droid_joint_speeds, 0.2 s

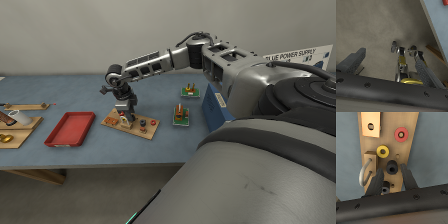R joints 83 37 -101 89 -96 76 6, 479 -173 46, 0 -1 -100, 74 -68 0, 38. L joints -9 123 28 121 127 -86 41, 324 291 314, 0 0 -100, 0 -100 0, 110. Torso joints 469. Base. Head -43 49. Camera 97 -54 479, 48 -45 -75, -69 -73 0

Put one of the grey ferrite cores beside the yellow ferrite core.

[-0.11, -0.03, -0.04, -0.07, -0.08, -0.11, -0.01, 0.66, 0.01, 0.00, 0.00, 0.00, 0.00, 0.00, 0.00, 0.00, 0.000, 0.000, 0.000, 0.00, 0.00, 0.00]
